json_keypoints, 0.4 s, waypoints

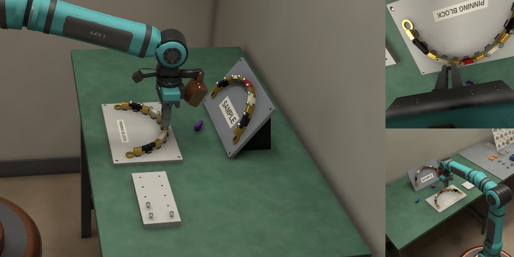R 654 92 72, 0 0 -100, -28 96 0, 10. Camera 738 -1436 1027, 0 84 -54, 99 6 9
{"arm": {"points": [654.2, 92.6, 191.6, 658.4, 78.1, 71.6, 650.1, 106.5, 71.5]}}

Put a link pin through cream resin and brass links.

{"arm": {"points": [654.6, 91.1, 185.0, 657.4, 81.2, 65.1, 651.8, 100.4, 65.0]}}
